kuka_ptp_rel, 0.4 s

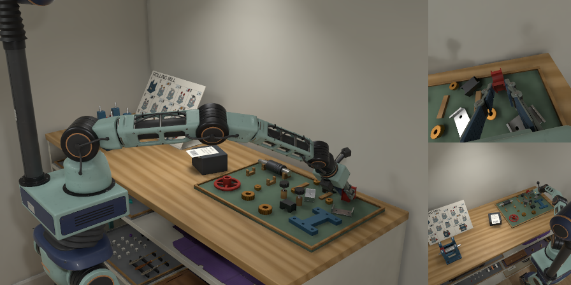R joints 42 79 25 41 16 31 -62, 799 -343 47, 70 10 -71, 13 -99 -1, 29. Torso joints 420. Base. Camera -521 -1257 830, 59 72 -36, 77 -63 -1

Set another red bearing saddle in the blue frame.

PTP_REL {A1 0.16, A2 -2.95, A3 -0.47, A4 1.74, A5 -0.09, A6 0.83, A7 1.45}
GRIP(17.8)
